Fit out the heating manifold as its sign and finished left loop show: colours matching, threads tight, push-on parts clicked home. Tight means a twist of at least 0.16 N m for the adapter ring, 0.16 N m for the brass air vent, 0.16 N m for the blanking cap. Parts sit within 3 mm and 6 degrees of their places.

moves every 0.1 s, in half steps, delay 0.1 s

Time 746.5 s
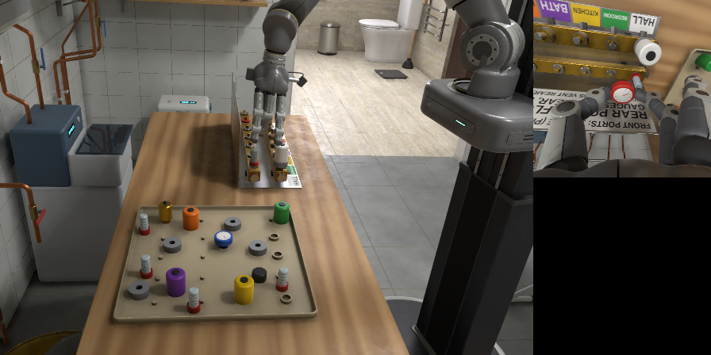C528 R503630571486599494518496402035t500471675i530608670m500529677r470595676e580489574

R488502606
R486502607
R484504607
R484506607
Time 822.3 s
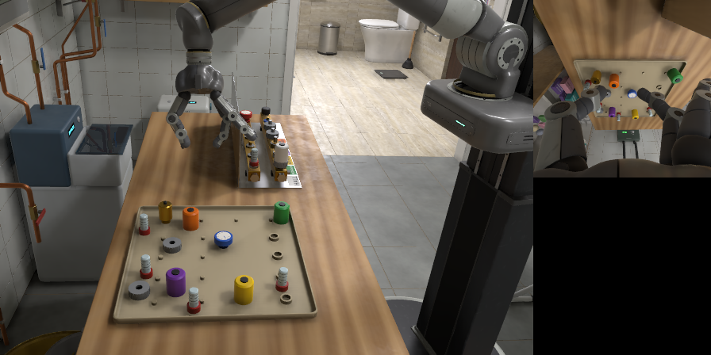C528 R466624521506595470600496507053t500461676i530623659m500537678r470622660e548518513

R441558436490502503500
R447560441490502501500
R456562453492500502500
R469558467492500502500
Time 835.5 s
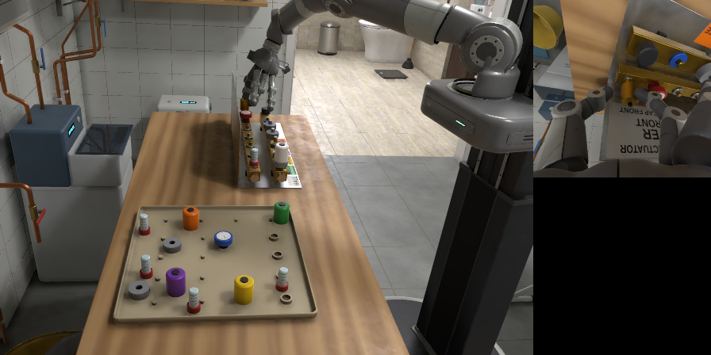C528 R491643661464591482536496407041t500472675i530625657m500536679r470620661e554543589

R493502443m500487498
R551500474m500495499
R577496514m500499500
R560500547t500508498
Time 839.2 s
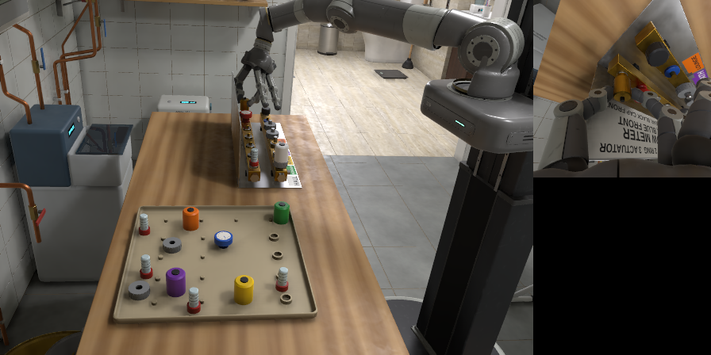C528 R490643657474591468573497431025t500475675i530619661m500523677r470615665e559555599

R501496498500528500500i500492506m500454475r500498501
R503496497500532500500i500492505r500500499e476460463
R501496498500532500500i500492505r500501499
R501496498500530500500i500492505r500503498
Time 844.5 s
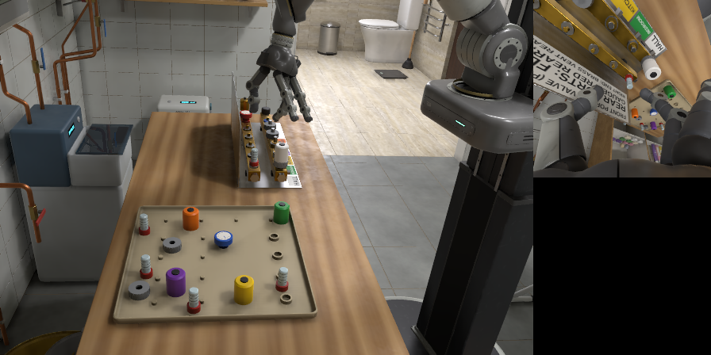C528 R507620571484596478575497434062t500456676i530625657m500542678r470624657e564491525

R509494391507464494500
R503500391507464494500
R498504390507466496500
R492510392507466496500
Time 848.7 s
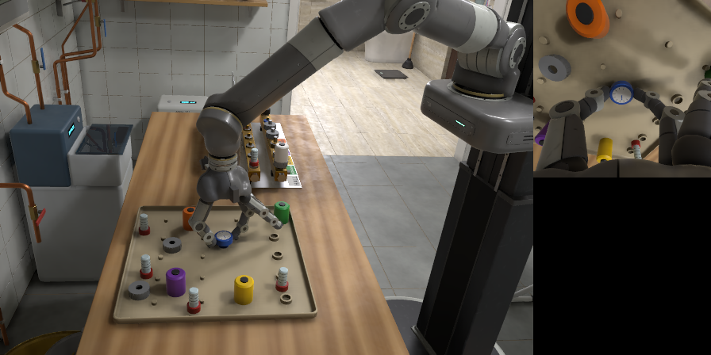C528 R486661479503600502588497548036t500469676i530620661m500528677r470620661e560529477

R500494500t500526490i500492506m500462483r500492506
R500484500i500492506r500492506
R505470509t500525491i500492505r500492505
R511456524i500492505r500492505
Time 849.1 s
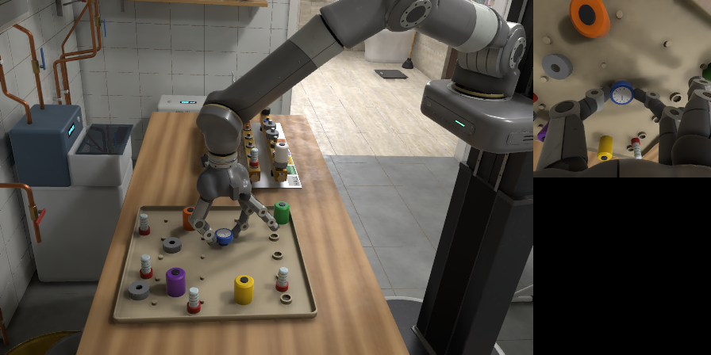C528 R486659479503600502588497548035t500470675i530611668m500528677r470611668e561528477

R521446544500498500500i500493504r500492504
R535448567i500492504r500492504
R544452583499498498500r500493504
R545456589i500494503r500493503
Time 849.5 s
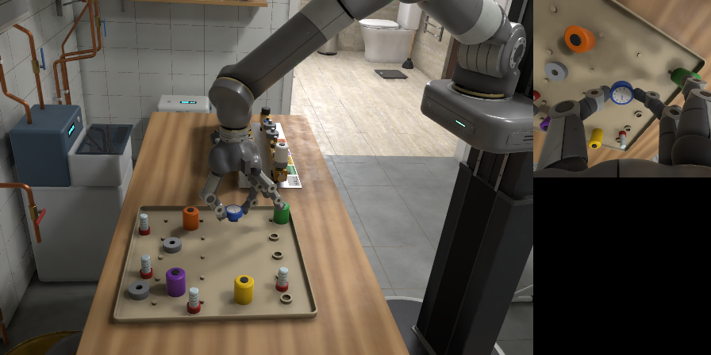C528 R492648490502600502587497549035t500470675i530601673m500528677r470601673e564516481

R546460591501498498500i500494503
R547462593
R547464593502498499500
R546464591500498500500
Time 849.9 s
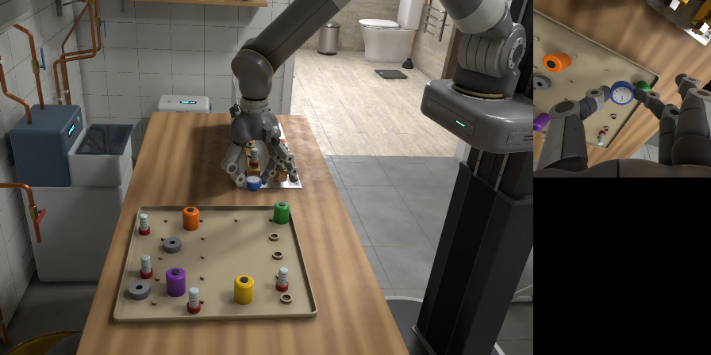C528 R502639510503600502587497550035t500470675i530595676m500528677r470595676e568503490

R545466593499498498500
R541468596501498498500
R536470598501498498500
R532472599501498498500
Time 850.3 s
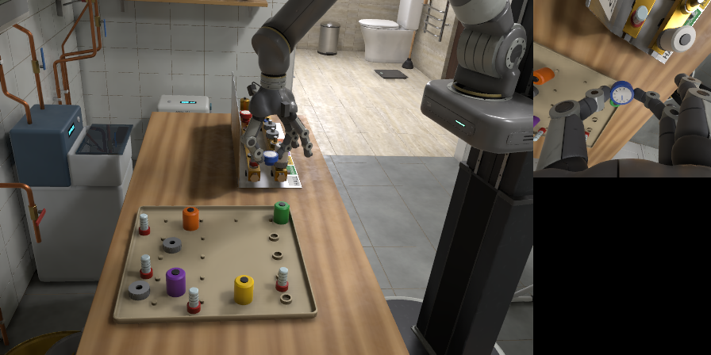C528 R511632531503600502586497551035t500470675i530595676m500528677r470595676e572492501

R527476603500498500500e501476558
R521480604500498500500e497482559
R515484606502498499500e492492557
R509488606502498499500
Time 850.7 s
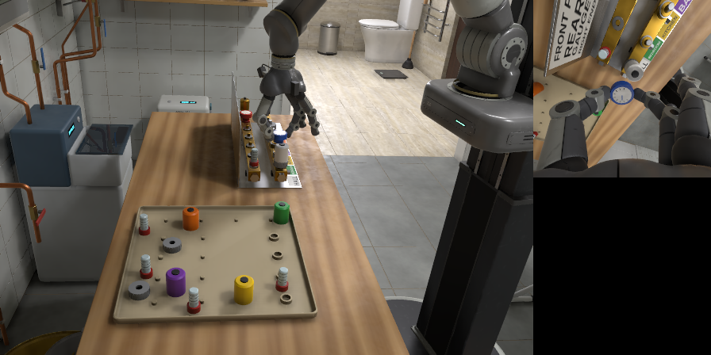C528 R516627554503600501585497553035t500470675i530595676m500528677r470595676e572487514

R503490608500498500500
R499492609500498500500
R495496608502498499500
R490498607502498499500
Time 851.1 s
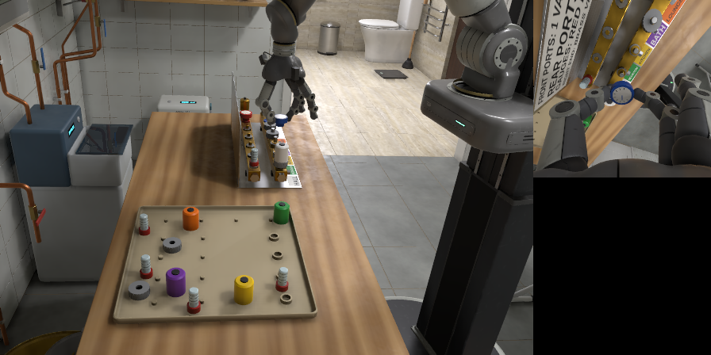C528 R517625578503600501584497554035t500470675i530595676m500528677r470595676e569487526

R490500607
R489500610500498500500
R489500610
R489500608502498501500
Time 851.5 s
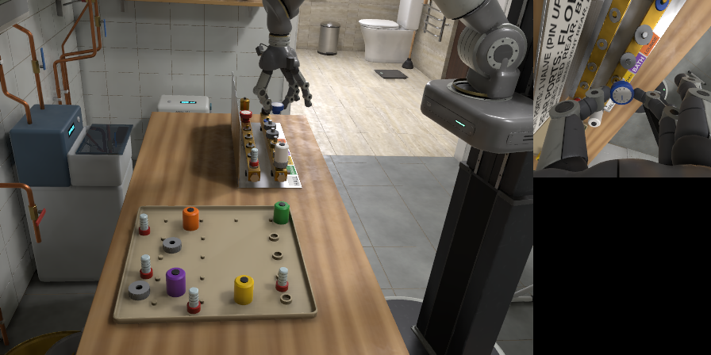C528 R514625602503600502583496556035t500470675i530595676m500528677r470595676e562493539

R490504605502498501500
R490508605500498500500
R488520606500498500500
R489532603501498502500
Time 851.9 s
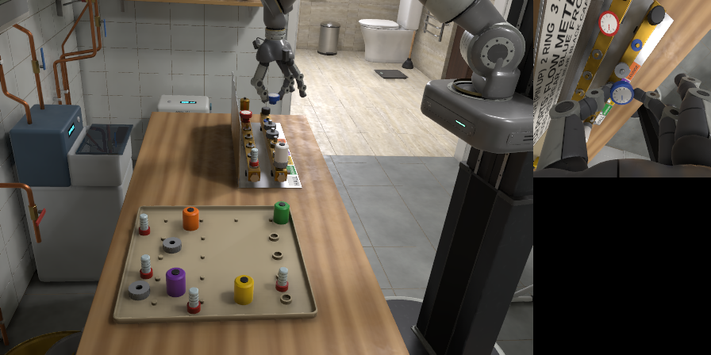C528 R512626625504600502582496557035t500470675i530595676m500528677r470595676e557502554

R492546584501498502500
R494560558502498501500
R495560533502498501500
R498548513
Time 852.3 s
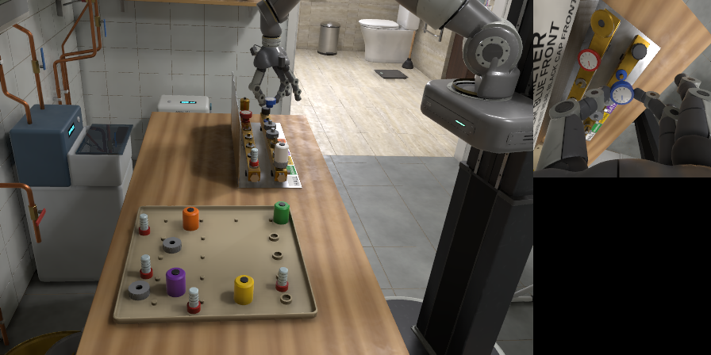C528 R510637642504600502581496558035t500470675i530595676m500528677r470595676e553515568

R499530502
hold
hold
hold
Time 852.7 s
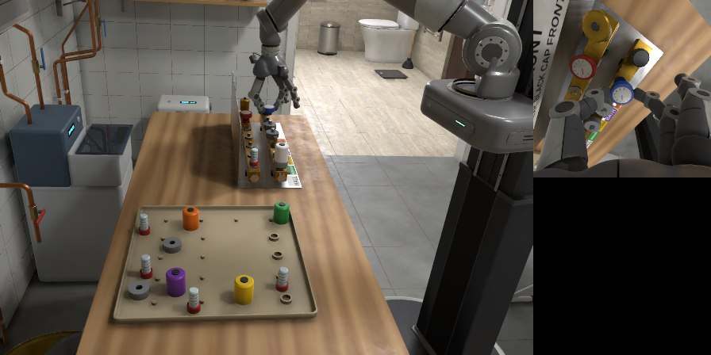C528 R510643643503600502581496559035t500470675i530595676m500528677r470595676e551520571

hold
hold
R501500498
hold
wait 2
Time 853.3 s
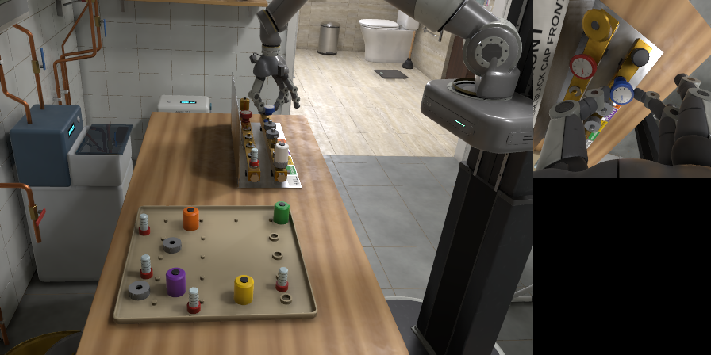C528 R510643642503600502581496559035t500470675i530595676m500528677r470595676e552520570

R499502498
R498508499
R498510499
R498510499499500502500
R500510500
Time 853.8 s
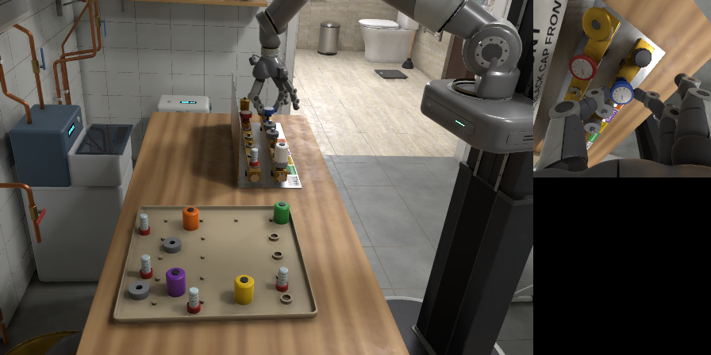C528 R510644642503600502581496559035t500470675i530595676m500528677r470595676e551521570

R502510499
R500510500
hold
hold
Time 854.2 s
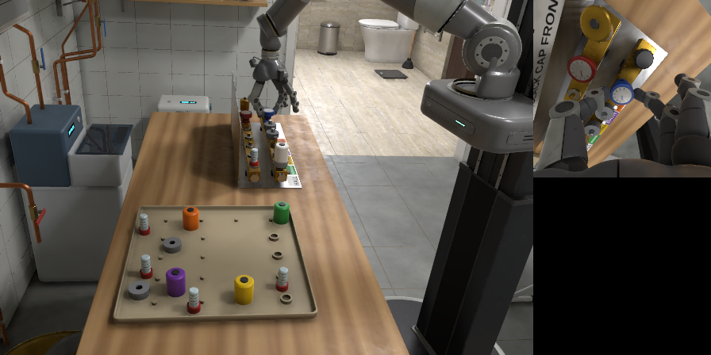C528 R510646642502600502581497559035t500470675i530595676m500528677r470595676e551522571

R500518500
R500530500t500528489m500458481
R499536498
R501540498t500528489m500458480
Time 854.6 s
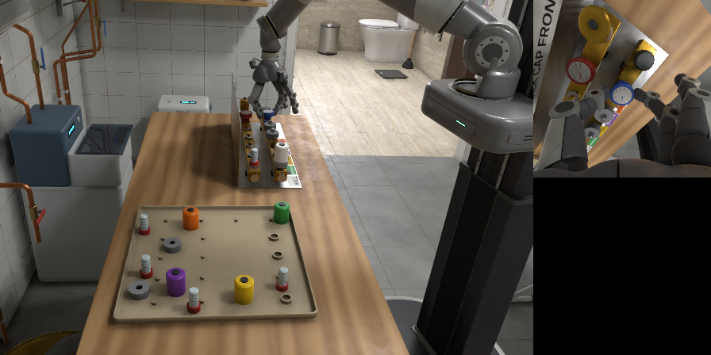C528 R510648643502600502581497559034t500470675i530595676m500528677r470595676e551523572

R501538498499500498500
hold
R500520500
R502508499
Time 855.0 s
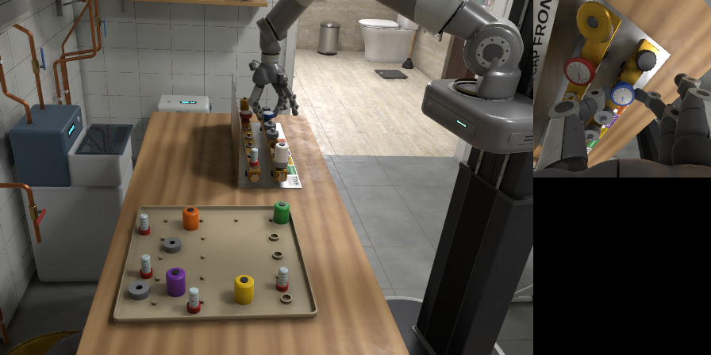C528 R510649642502600503581497559034t500471674i530595676m500528676r470595676e550524572

R502500499
R500496500
R500494500
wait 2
Rt500515496m500477493
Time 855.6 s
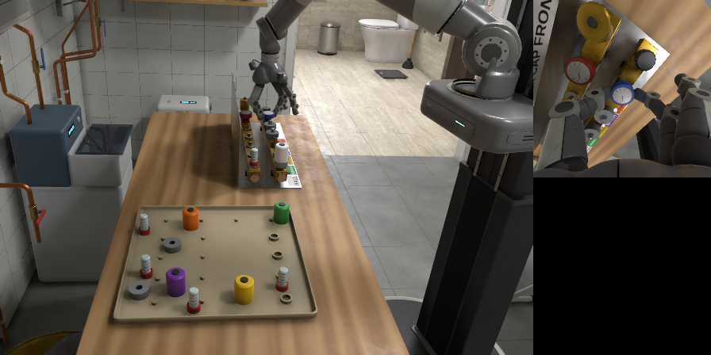C528 R510648642502600502581497559035t500470675i530595676m500528677r470595676e551523571

R500494500t500501500m500499500
Rt500499500m500501500
Rt500498499m500502499
Rt500497499m500502499
hold
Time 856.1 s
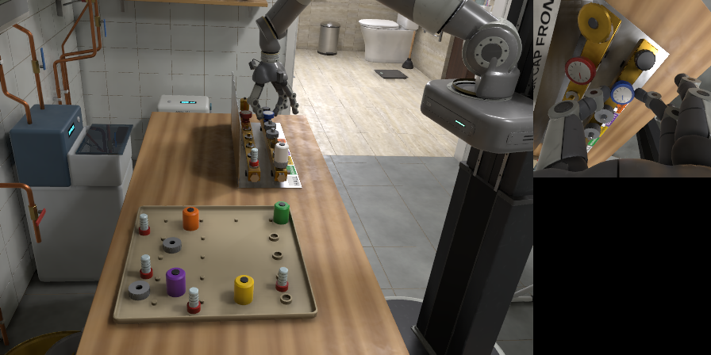C528 R510648642502600502581497559040t500468675i530595676m500531677r470595676e551523571

R501498498t500496500i500502499m500503500r500502499
R501492498t500492501i500516492m500508501r500514493
R503482495t500492501i500520488m500508501r500520489
R510472478i500520487r500517490
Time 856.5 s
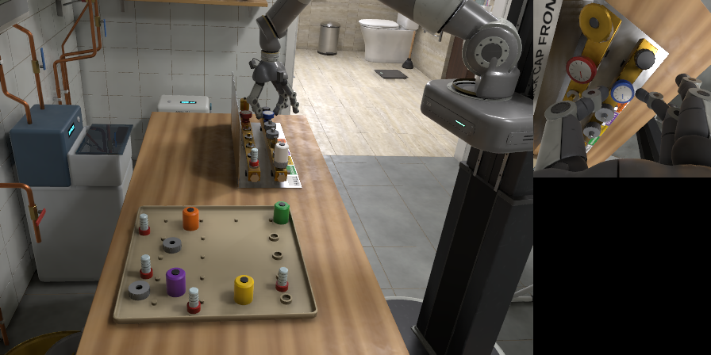C528 R510647642502600502581497559048t500464675i530600674m500535677r470599674e551522571

R518462457i500511491r500515489
R520462429t500498500i500510492r500511491
R519468409i500509492
R517474397i500508493m500501500r500504496
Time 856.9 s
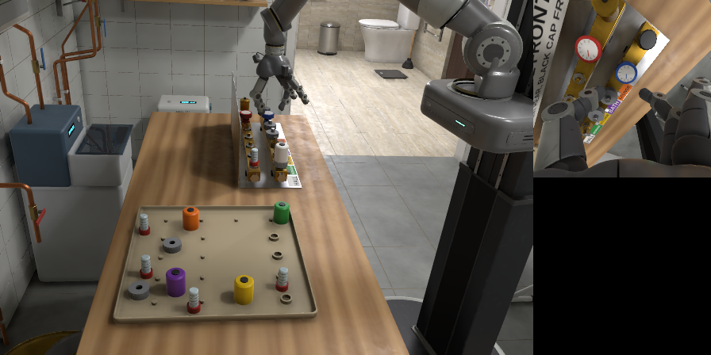C528 R513640633502600502581497559059t500458675i530617664m500540678r470620661e553512563

R515476395i500505496r500502498
R513478396i500504496e523450439
R513480396498502499500i500502498
R510484395r500501500
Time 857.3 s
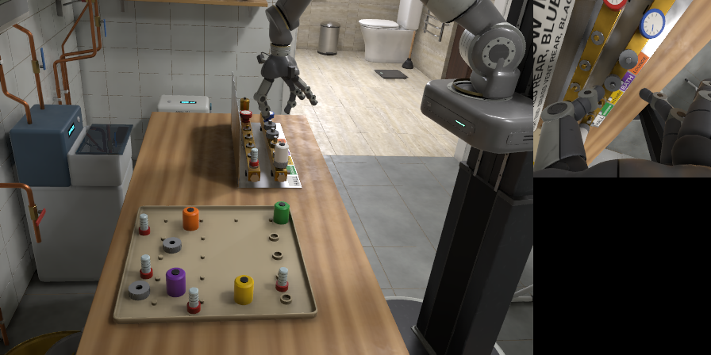C528 R516634610502600503581497559060t500457675i530624658m500541678r470624657e558499548

R508484393
R504486394
R500488396
R493492393
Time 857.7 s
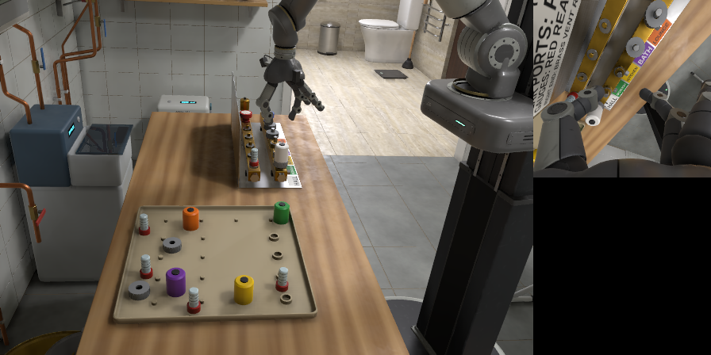C528 R518631587502600502582498558060t500457675i530625657m500541678r470625656e564491534

R487494393500502500500
R481496395
R475498397
R470504398
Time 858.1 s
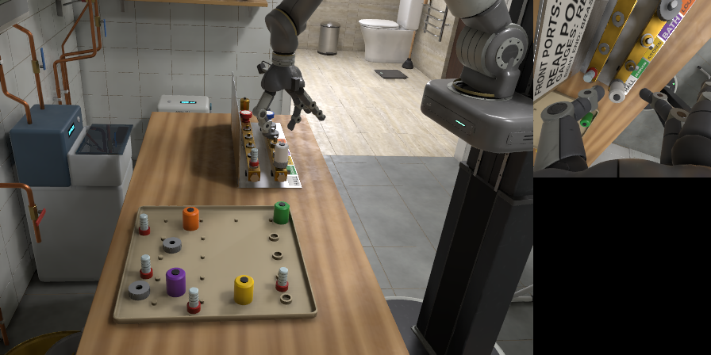C528 R516629564502600502582497557060t500457675i530625657m500541678r470625657e568488520

R462506401
R456508403
R453512406498502501500
R448514409
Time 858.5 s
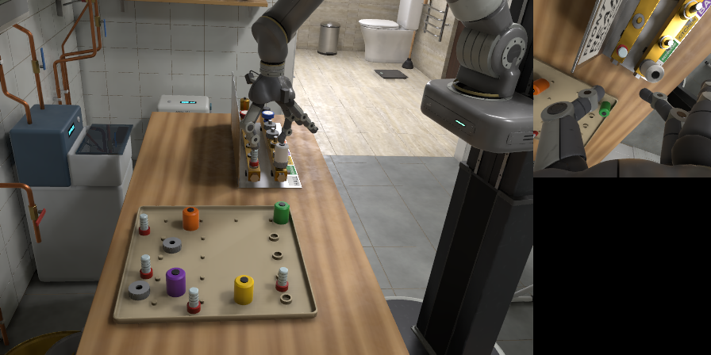C528 R508630542502600502582497557060t500457675i530625657m500541678r470625657e569491508

R442516411
R439518414
R437520416
R436520419
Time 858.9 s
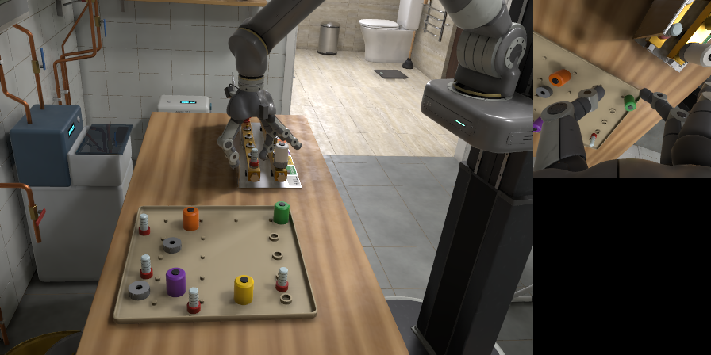C528 R495634522502600502583497556060t500457675i530625657m500541678r470625657e565500498

R436520419
R435522417
R435524417499502502500
R437526421
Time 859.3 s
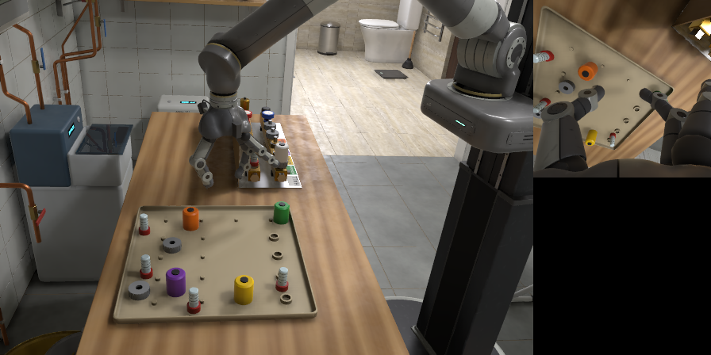C528 R481638504502600502583497556060t500457675i530625657m500541678r470625657e560513490

R437530421
R437534423
R438540425
R446546437
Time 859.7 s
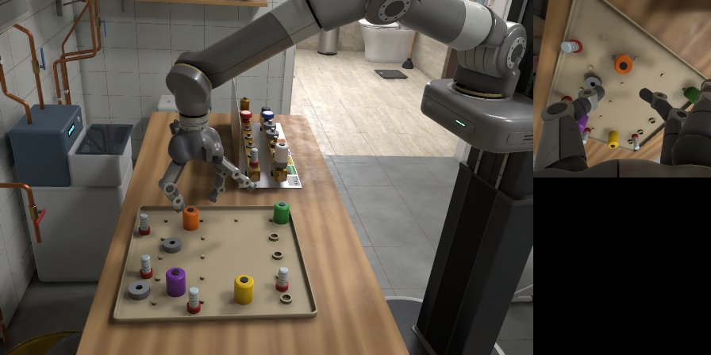C528 R468645486502600502583497555060t500457675i530625657m500541678r470625657e554530486

R458548452
R472542471
R485532486
R494518495
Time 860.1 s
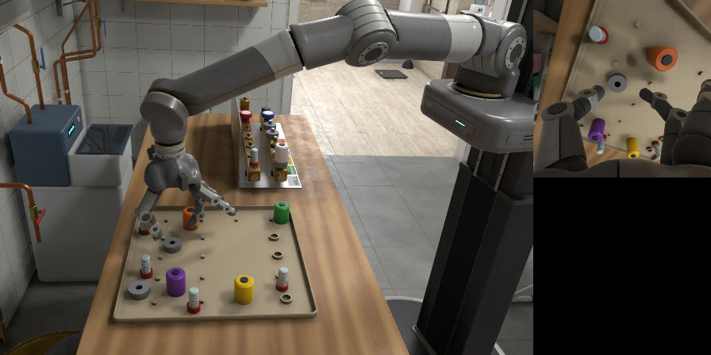C528 R459655474502600502583497555060t500457675i530625657m500541678r470625657e548549487

hold
hold
hold
hold
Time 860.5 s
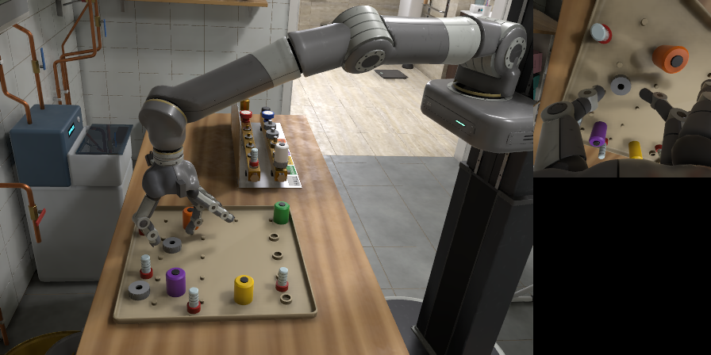C528 R458657474501600501583498555060t500457675i530625657m500541678r470625657e548551488

hold
R498510501t500505500m500495500
R496520501
R497524503
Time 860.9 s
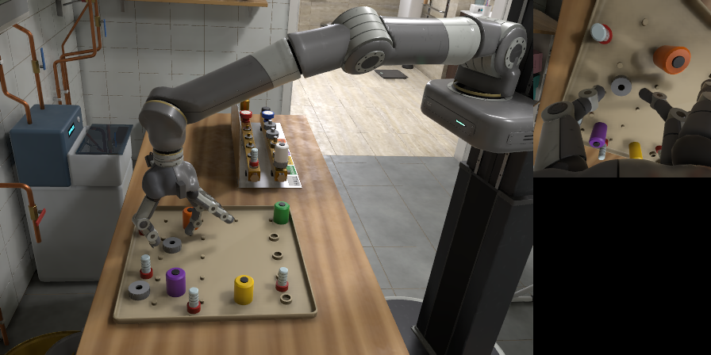C528 R458658474501600501583498555056t500459675i530625657m500539678r470625657e547552488

R499520502t500504500m500496500
R500514500t500504500m500495500
R500510500t500504500
Rt500504500m500496500
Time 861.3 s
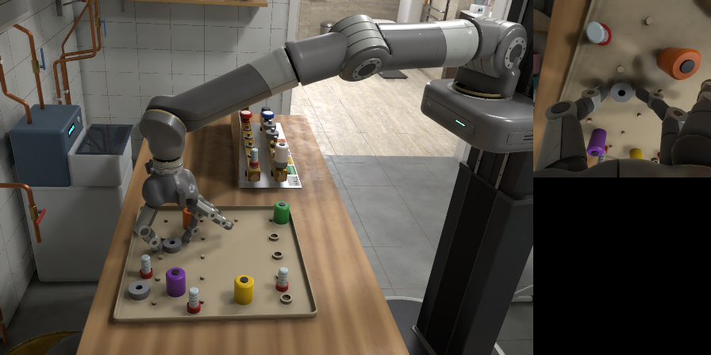C528 R458662474501600501583498555046t500464676i530625657m500533678r470625657e547556489

Rt500504500m500496500
Rt500504500m500496500
Rt500504500m500496500
Rt500504500m500496500
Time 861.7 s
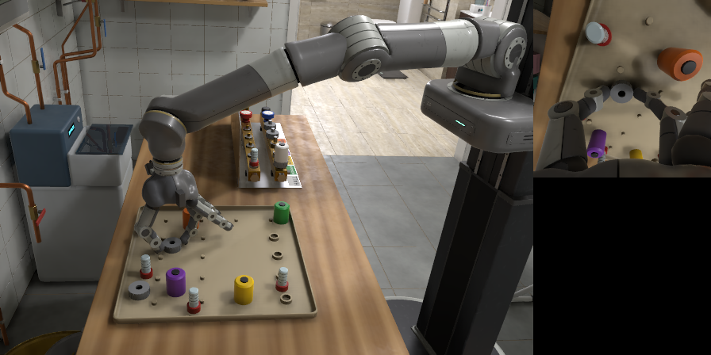C528 R457663474501600501583498555038t500468676i530625657m500529678r470625657e547556489

Rt500502499i500499501m500497499
Rt500506498i500494505m500490497r500497503
Rt500510497i500493506m500484495r500493506
R500496500t500510497i500493506m500483495r500491508
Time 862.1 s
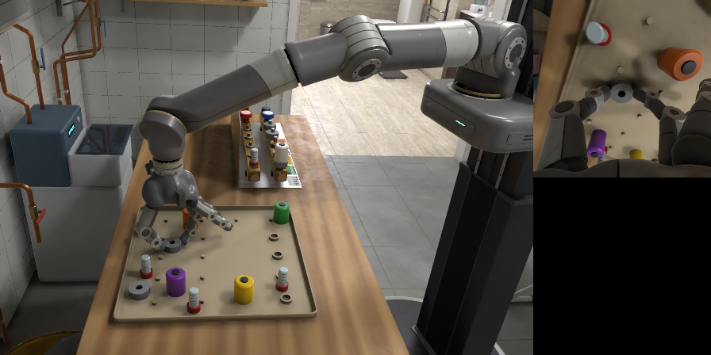C528 R457663474501600501583498555035t500469675i530622659m500527677r470623658e547556489

R500488500t500511497i500492506r500492506
R502478501i500492506m500484495r500492506
R513464509i500492506r500493505
R527454521i500492505
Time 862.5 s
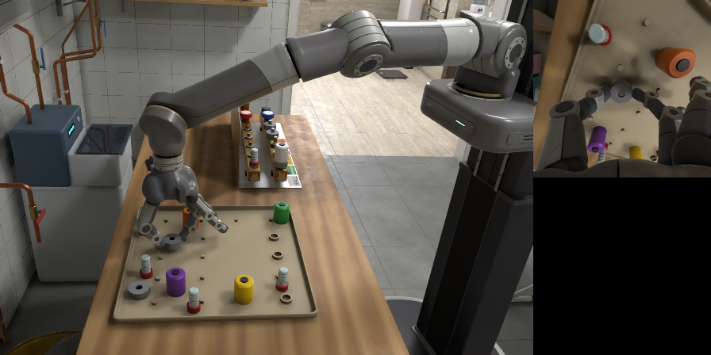C528 R458659474501600501583498555034t500469675i530612667m500526677r470609669e547554488

R544452535i500492505
R560458547499498498500
R571464556i500494503r500502499
R576466559
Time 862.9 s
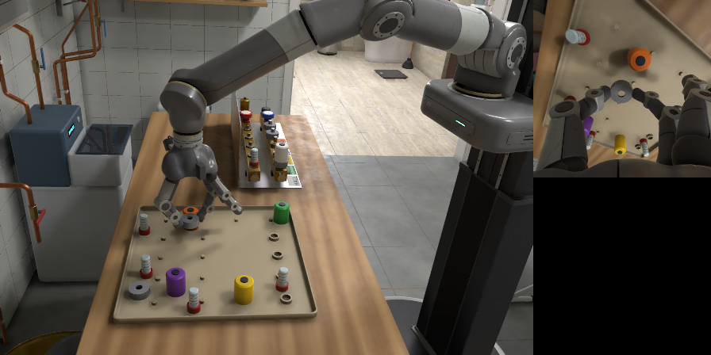C528 R468650483501600500583499556034t500469675i530604672m500526677r470606672e553535485

R579466560502498499500i500496502
R581468561t500511497i500495502e538416516
R579470562501498498500
R579470562
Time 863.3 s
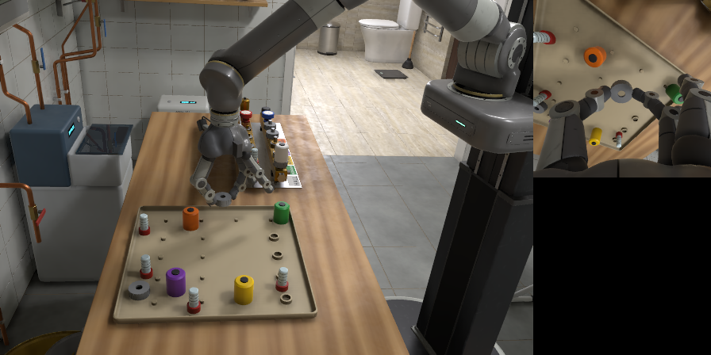C528 R486643496500600500582500557034t500470675i530598675m500526677r470608670e562514487

R577472562501498498500i500498501
R576472565
R571472570501498498500
R564474575
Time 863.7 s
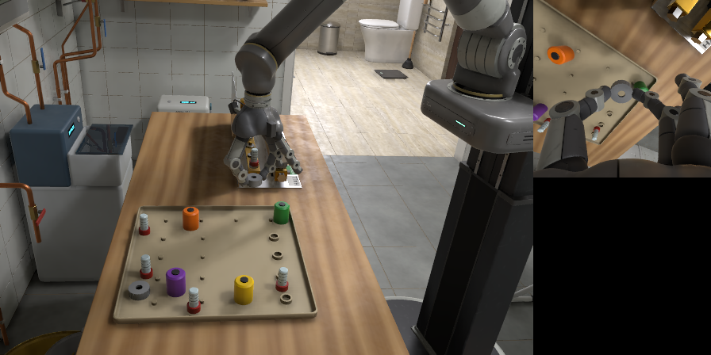C528 R503636510501600500581499558034t500470675i530595676m500526677r470608670e570499493

R558476581501498498500
R551480587
R543482594501498498500
R532486599
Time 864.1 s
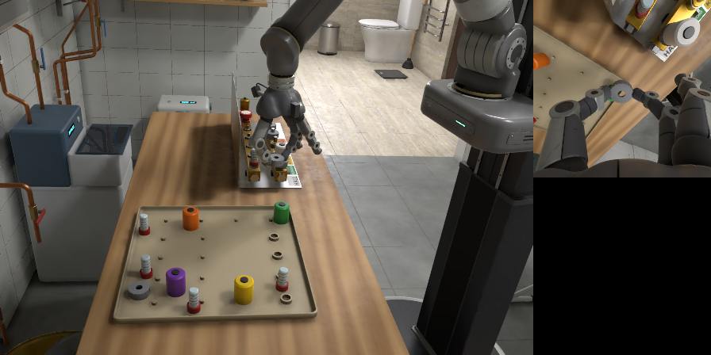C528 R515631528501600501581499559034t500470675i530595676m500526677r470608670e575489502

R522488600500498500500
R513492600500498500500
R504496603
R496498604502498499500
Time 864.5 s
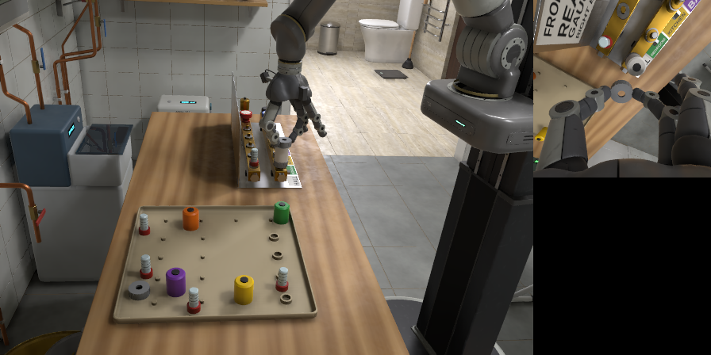C528 R520629550501600501580499561034t500470675i530595676m500526677r470608670e574485514

R491500603
R491504603
R489510603500498500500
R488516600e467526564
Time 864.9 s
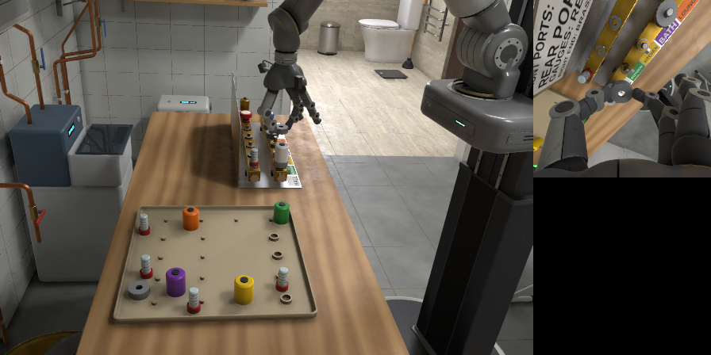C528 R518630573501600501579498562034t500470675i530595676m500526677r470608670e568488525

R491526588
R494536571500498500500
R496538543
R497536518
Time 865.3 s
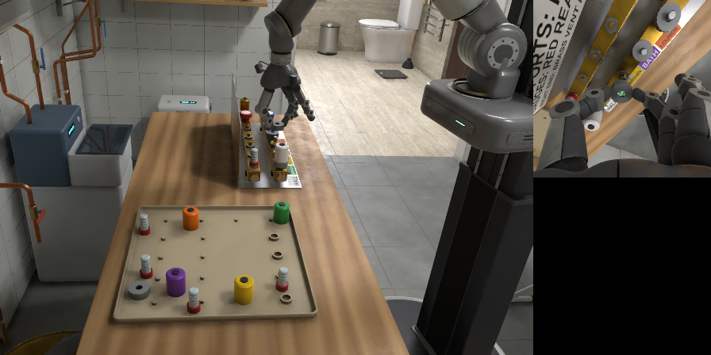C528 R516636591502600500578498563034t500470675i530595676m500526677r470608670e560495538

R499522502
hold
hold
R502500499
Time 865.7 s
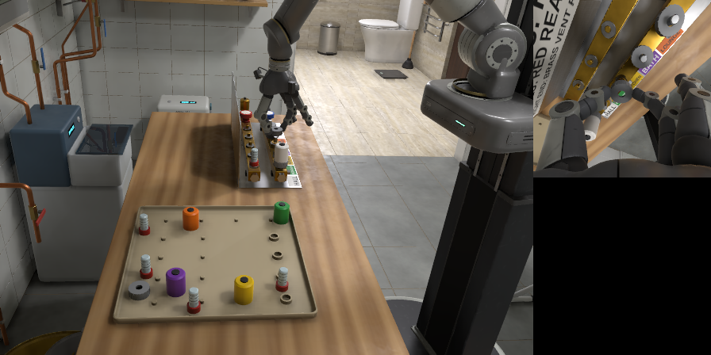C528 R515640592502600501578498563034t500470675i530595676m500526677r470608670e558498540

hold
R500504500
R500508500
R501510502
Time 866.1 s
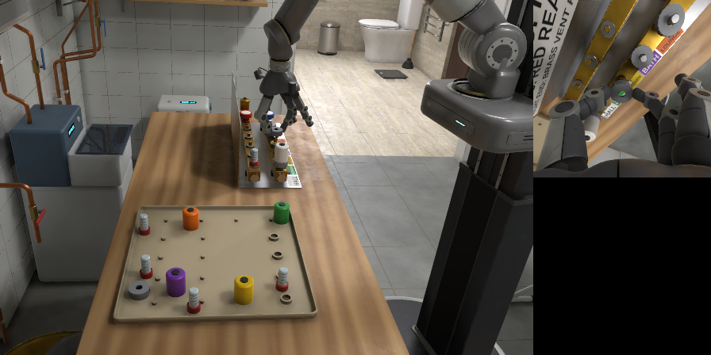C528 R516641592502600501578498563034t500470675i530595676m500526677r470608670e558499540

R501510502
R500512500
R500512500
R500510500
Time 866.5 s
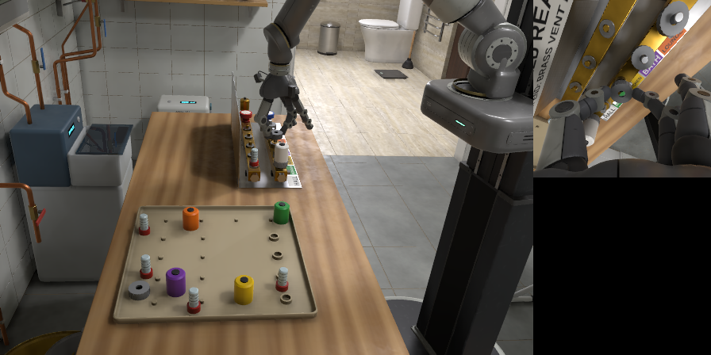C528 R516643592502600501578498563034t500470675i530595676m500526677r470608670e556500541

R500510500
R500510500
R500512500
R500512500
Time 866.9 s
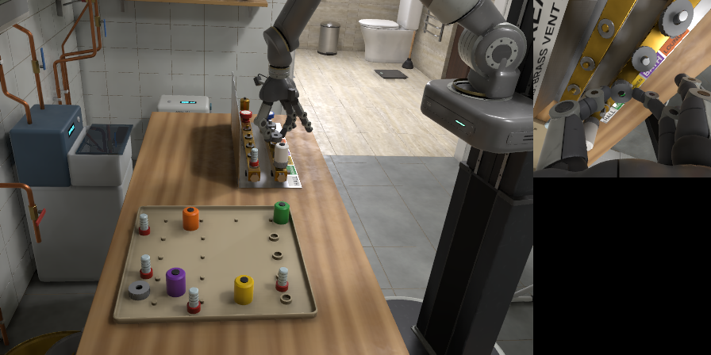C528 R515646592502600501578498563034t500470675i530595676m500526677r470608670e555501542

R500510500
R500510500
R502510499
R502508499501510502500
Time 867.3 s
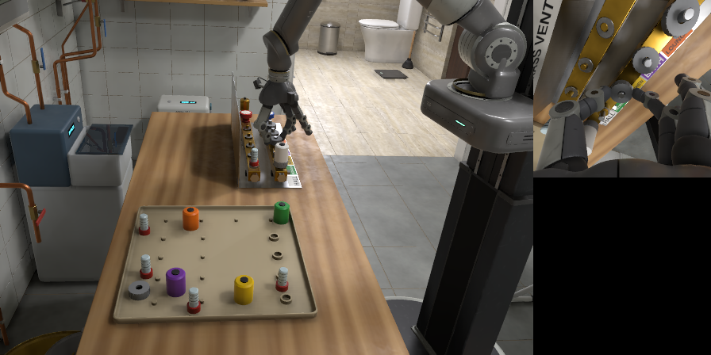C528 R515648592502600501578498563034t500470675i530595676m500526677r470608670e554503542

R500504500500526500500
R500502500500534500500
R500502500500536500500
R502502499500538500500
